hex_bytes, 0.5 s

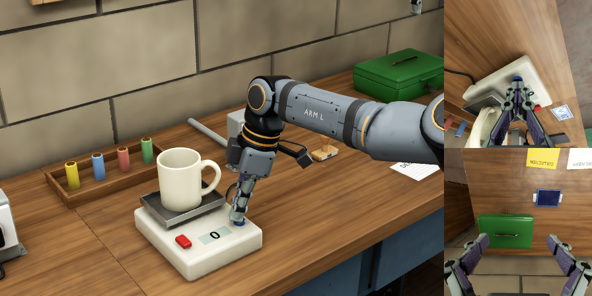R 524 397 1442, 0 100 0, -82 0 -57, 106. L 13 586 838, -26 97 -2, 9 0 -100, 0. Camera 1538, -1 48 88, 100 2 0

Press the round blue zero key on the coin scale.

7FF8008018008008010007867F9663800800801FFF
